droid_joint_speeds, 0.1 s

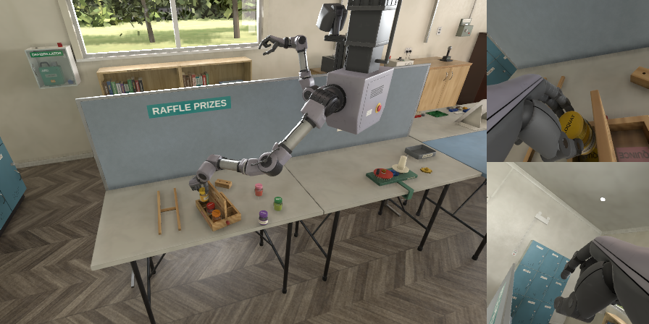R joints 66 -7 98 45 -82 -4, 644 -37 1528, 41 68 -61, 48 41 78, 15, tips 15 25 124, 22 68 126, 5 43 74, -11 40 66, -27 38 59. L joints 11 43 65 63 -48 -13, 493 584 893, 3 -21 -98, -99 -15 0, 37, tips 15 -20 124, 23 -72 125, 5 -72 125, -12 -42 56, -28 -40 51. Torso joints 581. Base. Camera -575 1248 1789, 64 -58 -50, -68 -73 -2

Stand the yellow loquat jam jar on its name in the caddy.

[0.00, 0.00, -0.01, 0.00, 0.01, 0.00, 0.84, 0.000, 0.000, 0.000, 0.000, 0.000, 0.000, 0.000, 0.000, 0.000, 0.000, 0.000, 0.000, 0.000, 0.000, 0.000, 0.00, -0.04, -0.02, -0.02, 0.02, -0.01, 0.76, 0.000, 0.000, 0.000, 0.000, 0.000, 0.000, 0.000, 0.000, 0.000, 0.000, 0.000, 0.000, 0.000, 0.000, 0.000, 0.000, 0.000, 0.000, 0.00]
